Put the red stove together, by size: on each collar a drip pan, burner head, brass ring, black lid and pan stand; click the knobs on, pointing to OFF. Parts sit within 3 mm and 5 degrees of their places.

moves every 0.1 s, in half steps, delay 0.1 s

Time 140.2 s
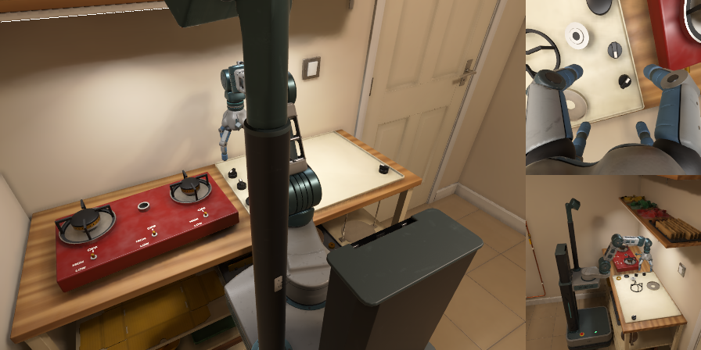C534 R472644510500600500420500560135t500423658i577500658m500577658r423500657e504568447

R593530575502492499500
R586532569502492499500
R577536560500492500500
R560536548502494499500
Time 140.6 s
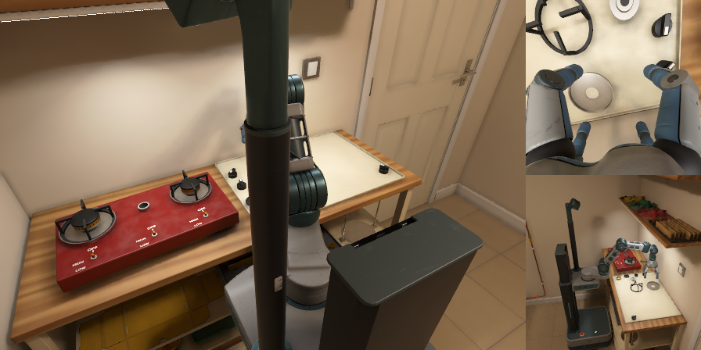C534 R494651527500600499416500554135t500423658i577500658m500577658r423500657e512574458

R545536537502496499500
R527532523
R516528511
R505516504
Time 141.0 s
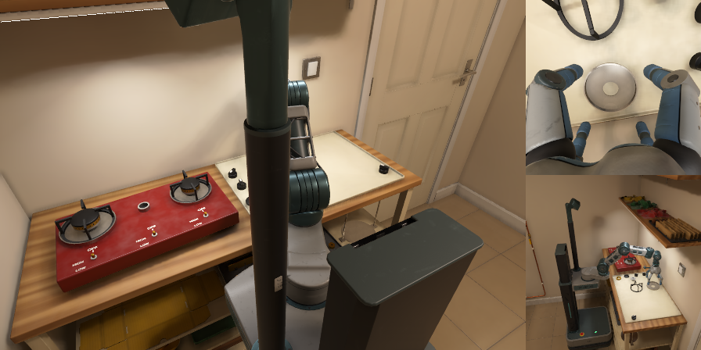C534 R504657535500600499414500551135t500423658i577500658m500577658r423500657e516580465

hold
hold
hold
R500500500500498500500
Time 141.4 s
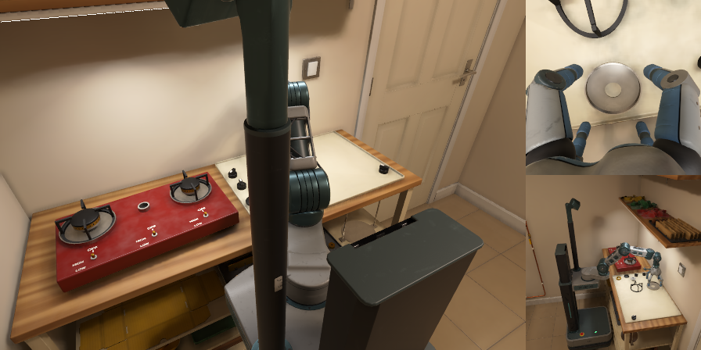C534 R505660536500600500414500551135t500423658i577500658m500577658r423500657e516581466

hold
hold
R500518500
R500536500
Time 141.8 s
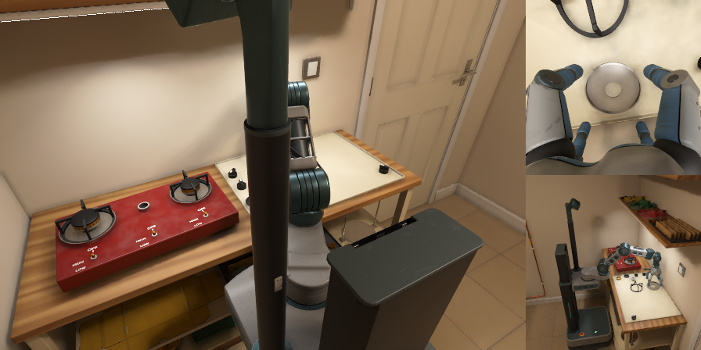C534 R505660536500600500413500550135t500423658i577500658m500577658r423500657e516581466

R500544500
R500538500r501500500
R500532500t500511501i484500501m500484501r517500501
R500524500t500503500i497500500m500498500r503500500
